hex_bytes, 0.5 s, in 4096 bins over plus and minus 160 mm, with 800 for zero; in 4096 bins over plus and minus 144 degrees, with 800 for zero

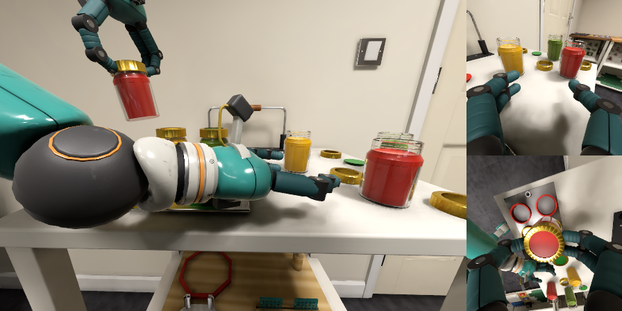R -186 -73 307, 1 100 0, 25 0 97, 48, tips 0 -34 135, 12 31 131, -12 31 130. L 97 80 225, 85 16 50, 50 1 -87, 78, tips 0 48 145, 12 -47 147, -12 -47 147. Base. Camera 926, 0 25 97, 100 0 0

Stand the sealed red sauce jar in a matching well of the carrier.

8BB809B577FD8017FCBD6800800800800800800800800800800800800800800800608800800800800800800800800800800800800
